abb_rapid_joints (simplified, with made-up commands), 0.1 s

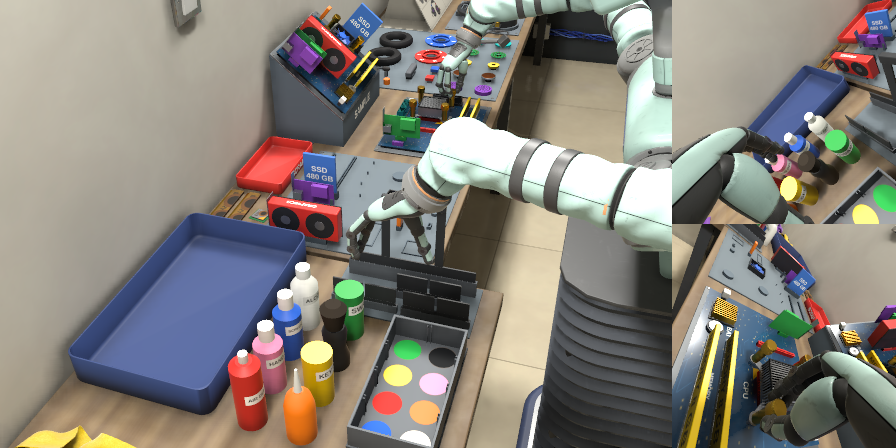R joints 68 97 -69 81 156 -65 -49, 525 -462 65, 0 0 -100, 61 79 0, 14, tips 13 24 105, 20 49 106, 5 52 105. L joints 69 128 -46 123 -90 66 -172, 426 406 233, -6 0 -100, -100 -1 6, 81, tips 13 10 103, 18 -89 104, 3 -90 105. Torso joints 159. Base. Camera 215 1151 841, 30 -76 -58, -94 -34 -4
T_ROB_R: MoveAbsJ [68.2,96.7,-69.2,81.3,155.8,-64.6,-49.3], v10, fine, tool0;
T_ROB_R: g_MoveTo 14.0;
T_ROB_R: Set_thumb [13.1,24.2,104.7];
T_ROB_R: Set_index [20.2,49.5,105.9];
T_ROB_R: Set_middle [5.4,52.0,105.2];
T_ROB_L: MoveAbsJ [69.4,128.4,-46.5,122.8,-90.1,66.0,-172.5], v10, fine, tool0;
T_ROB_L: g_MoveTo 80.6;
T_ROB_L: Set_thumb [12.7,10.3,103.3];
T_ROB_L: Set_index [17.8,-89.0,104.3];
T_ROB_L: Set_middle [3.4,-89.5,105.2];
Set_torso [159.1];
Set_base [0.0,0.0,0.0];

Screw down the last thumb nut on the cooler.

T_ROB_R: MoveAbsJ [69.1,102.9,-72.7,94.5,133.3,-43.0,-20.2], v600, fine, tool0;
T_ROB_R: g_MoveTo 0.0;
T_ROB_R: Set_thumb [13.1,35.1,101.7];
T_ROB_R: Set_index [19.2,46.5,103.9];
T_ROB_R: Set_middle [5.4,45.0,103.2];
T_ROB_L: MoveAbsJ [69.4,128.3,-46.3,122.8,-90.2,66.1,-172.4], v20, fine, tool0;
